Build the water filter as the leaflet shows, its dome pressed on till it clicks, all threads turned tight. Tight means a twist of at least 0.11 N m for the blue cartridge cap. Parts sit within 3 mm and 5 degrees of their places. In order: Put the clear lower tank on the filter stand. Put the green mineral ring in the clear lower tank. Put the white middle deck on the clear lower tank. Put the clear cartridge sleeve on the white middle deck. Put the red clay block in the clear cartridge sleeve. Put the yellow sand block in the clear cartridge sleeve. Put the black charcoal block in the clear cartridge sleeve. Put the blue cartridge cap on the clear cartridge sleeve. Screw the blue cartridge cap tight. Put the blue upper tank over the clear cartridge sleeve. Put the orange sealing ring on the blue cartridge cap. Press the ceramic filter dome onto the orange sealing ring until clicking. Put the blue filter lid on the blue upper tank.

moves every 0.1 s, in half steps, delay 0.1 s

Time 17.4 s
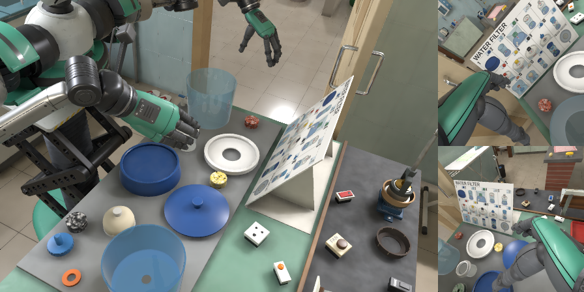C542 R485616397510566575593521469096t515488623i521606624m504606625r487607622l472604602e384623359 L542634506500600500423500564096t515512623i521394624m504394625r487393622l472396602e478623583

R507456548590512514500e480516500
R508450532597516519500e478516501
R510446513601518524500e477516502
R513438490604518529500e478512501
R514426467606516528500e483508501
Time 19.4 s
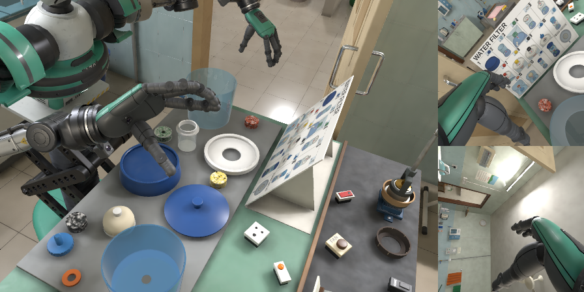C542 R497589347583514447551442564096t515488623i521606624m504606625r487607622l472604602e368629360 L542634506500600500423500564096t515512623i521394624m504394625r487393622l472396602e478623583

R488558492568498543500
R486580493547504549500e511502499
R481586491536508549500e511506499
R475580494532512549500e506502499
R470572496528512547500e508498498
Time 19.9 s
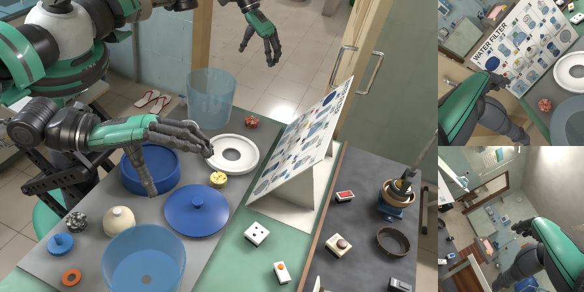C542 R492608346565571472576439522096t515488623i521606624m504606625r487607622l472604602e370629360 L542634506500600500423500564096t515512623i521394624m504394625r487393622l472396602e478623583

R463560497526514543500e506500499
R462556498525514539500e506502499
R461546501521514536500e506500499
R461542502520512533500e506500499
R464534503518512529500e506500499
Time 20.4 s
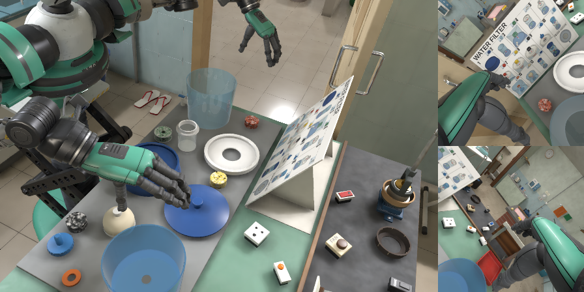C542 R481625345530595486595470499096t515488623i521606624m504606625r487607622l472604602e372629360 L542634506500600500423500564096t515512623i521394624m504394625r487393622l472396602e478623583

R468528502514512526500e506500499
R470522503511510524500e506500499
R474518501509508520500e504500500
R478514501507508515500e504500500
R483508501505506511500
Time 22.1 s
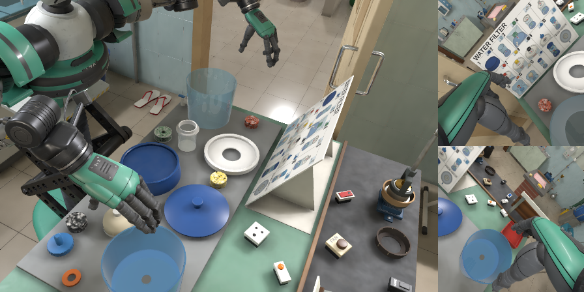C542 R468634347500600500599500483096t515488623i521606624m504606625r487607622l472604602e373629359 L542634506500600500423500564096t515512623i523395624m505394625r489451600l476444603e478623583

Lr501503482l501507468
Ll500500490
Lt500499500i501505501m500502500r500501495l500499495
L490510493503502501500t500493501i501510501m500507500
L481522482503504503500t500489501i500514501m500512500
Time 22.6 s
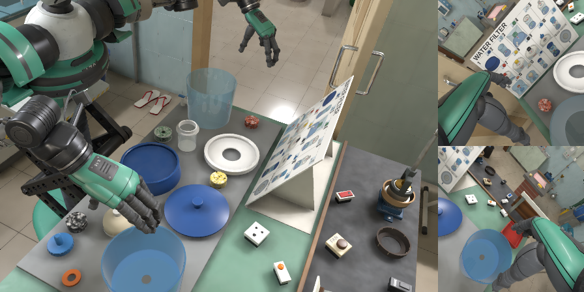C542 R468634347500600500599500483096t515488623i521606624m504606625r487607622l472604602e373629359 L541635505500600500423500564096t515511623i524398625m506395625r490460568l479461561e478623583

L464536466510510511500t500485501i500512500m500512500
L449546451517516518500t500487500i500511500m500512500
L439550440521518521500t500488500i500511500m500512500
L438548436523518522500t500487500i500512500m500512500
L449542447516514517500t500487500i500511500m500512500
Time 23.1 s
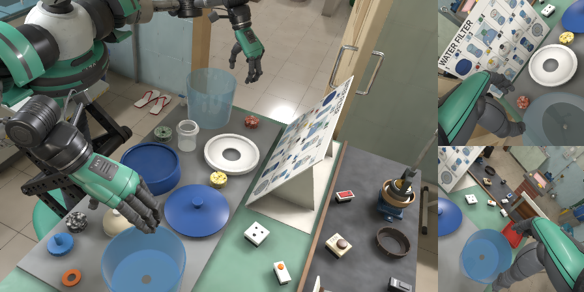C542 R468634347500600500599500483096t515488623i521606624m504606625r487607622l472604602e373629359 L529646494487598514433481571060t515491624i524418626m506415625r490460566l478461560e484627576

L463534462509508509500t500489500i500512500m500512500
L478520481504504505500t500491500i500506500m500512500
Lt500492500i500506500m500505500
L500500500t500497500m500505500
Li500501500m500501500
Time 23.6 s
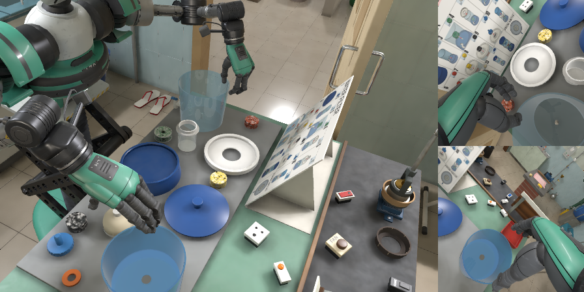C542 R468634347500600500599500483096t515488623i521606624m504606625r487607622l472604602e373629359 L522652487481596522439471573030t515476624i524431626m506430625r490460566l478461560e488630568

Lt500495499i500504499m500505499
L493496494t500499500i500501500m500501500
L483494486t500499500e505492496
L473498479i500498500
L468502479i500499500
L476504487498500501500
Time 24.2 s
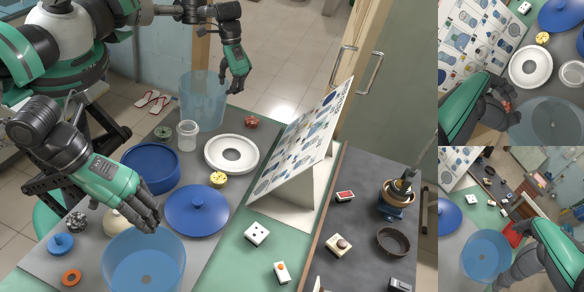C542 R468634347500600500599500483096t515488623i521606624m504606625r487607622l472604602e373629359 L519652485482596522438471573025t515473624i524433625m506433625r490460566l478461560e489629567

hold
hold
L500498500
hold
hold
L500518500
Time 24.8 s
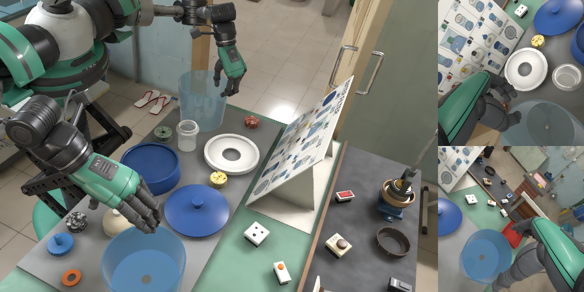C542 R468634347500600500599500483096t515488623i521606624m504606625r487607622l472604602e373629359 L516652483481596521438472574026t515473624i524433625m506433625r490460566l478461560e489630567

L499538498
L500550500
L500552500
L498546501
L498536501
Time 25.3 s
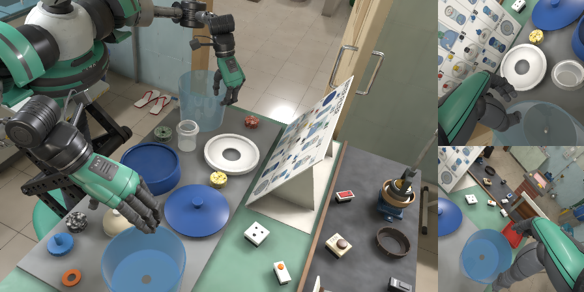C542 R468634347500600500599500483096t515488623i521606624m504606625r487607622l472604602e373629359 L516662483481596521438471574026t515473624i524433625m506433625r490460566l478461560e487633569

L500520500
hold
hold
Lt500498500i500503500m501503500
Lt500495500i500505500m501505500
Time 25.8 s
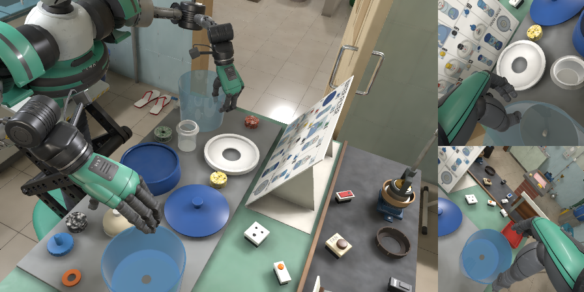C542 R468634347500600500599500483096t515488623i521606624m504606625r487607622l472604602e373629359 L516667483481596521438472573026t515473624i524433625m506433625r490460566l478461560e487634570

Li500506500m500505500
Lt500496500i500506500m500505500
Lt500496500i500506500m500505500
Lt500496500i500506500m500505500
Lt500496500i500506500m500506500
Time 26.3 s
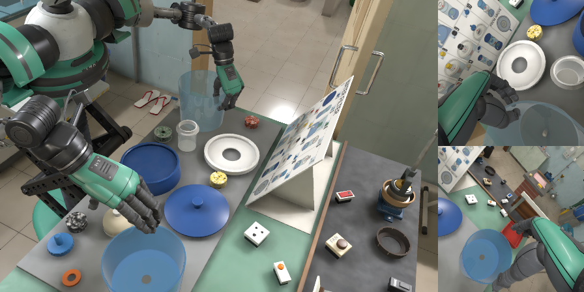C542 R468634347500600500599500483096t515488623i521606624m504606625r487607622l472604602e373629359 L516667483481596521438472573011t515467624i524442626m507441626r490460566l478461560e487634570

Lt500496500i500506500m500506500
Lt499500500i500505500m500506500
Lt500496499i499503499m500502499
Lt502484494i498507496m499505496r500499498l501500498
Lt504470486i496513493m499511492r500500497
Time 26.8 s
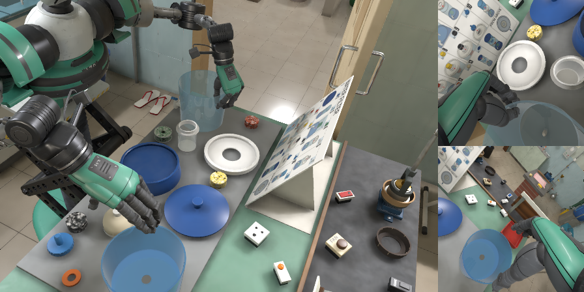C542 R468634347500600500599500483096t515488623i521606624m504606625r487607622l472604602e373629359 L516667483481596521438472573001t515464624i524449626m507448625r490460566l478461559e487634570

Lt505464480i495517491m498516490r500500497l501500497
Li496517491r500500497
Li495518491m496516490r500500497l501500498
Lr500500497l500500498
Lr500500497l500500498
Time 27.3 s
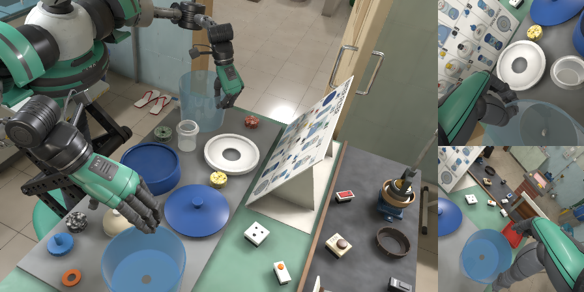C542 R468634347500600500599500483096t515488623i521606624m504606625r487607622l472604602e373629359 L516667483481596521438472573000t515461623i523449625m507448624r490460561l479461556e487634570

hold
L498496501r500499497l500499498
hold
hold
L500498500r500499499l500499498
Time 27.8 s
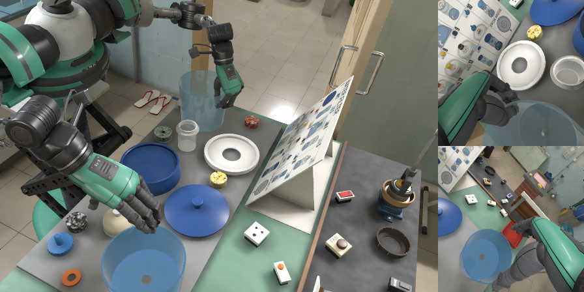C542 R468634347500600500599500483096t515488623i521606624m504606625r487607622l472604602e373629359 L516667483481596521438472573000t515461623i524450625m507448624r490459557l479460552e486634570

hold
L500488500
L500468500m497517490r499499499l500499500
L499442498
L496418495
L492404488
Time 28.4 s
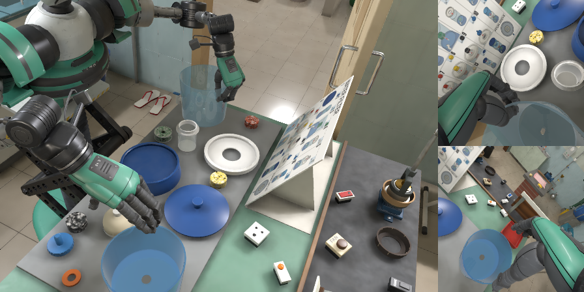C542 R468634347500600500599500483096t515488623i521606624m504606625r487607622l472604602e373629359 L516658482482596521438472574000t515461623i524450625m507448624r490458556l478458551e488633569

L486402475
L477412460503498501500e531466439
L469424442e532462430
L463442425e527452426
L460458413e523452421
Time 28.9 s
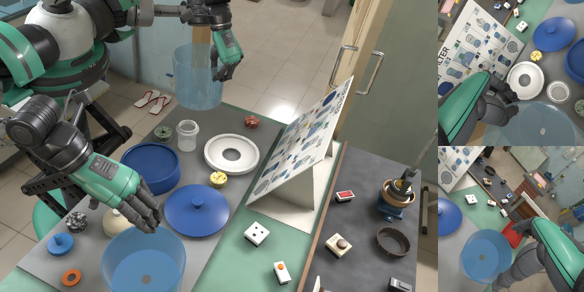C542 R468634347500600500599500483096t515488623i521606624m504606625r487607622l472604602e373629359 L510635472481596521438472573000t515461623i524450625m507448624r490458556l478458551e495624556

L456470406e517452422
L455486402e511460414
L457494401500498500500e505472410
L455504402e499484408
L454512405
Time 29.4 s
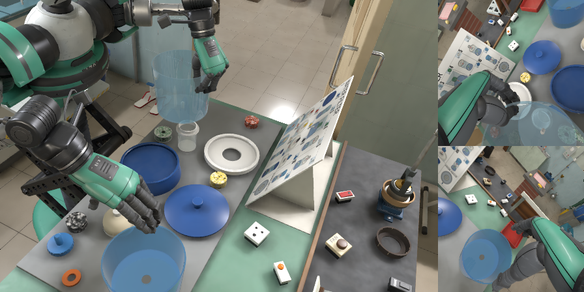C542 R468634347500600500599500483096t515488623i521606624m504606625r487607622l472604602e373629359 L498630446481596522437471572000t515461623i524450625m507448624r490458556l478458551e499613533

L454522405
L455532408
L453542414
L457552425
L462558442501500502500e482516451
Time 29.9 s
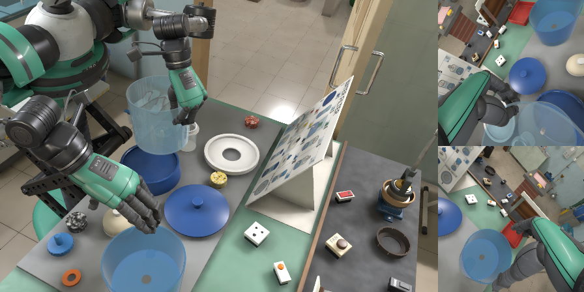C542 R468634347500600500599500483096t515488623i521606624m504606625r487607622l472604602e373629359 L485639421481596522437471572000t515461623i524450625m507448624r490458556l478458551e495613509

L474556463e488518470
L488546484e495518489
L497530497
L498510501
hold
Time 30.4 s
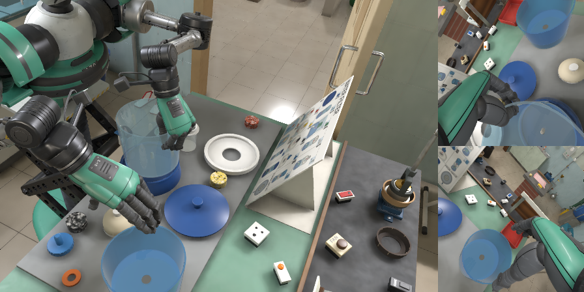C542 R468634347500600500599500483096t515488623i521606624m504606625r487607622l472604602e373629359 L481651413481596522437471572000t515461623i524450625m507448624r490458556l478458551e492618502

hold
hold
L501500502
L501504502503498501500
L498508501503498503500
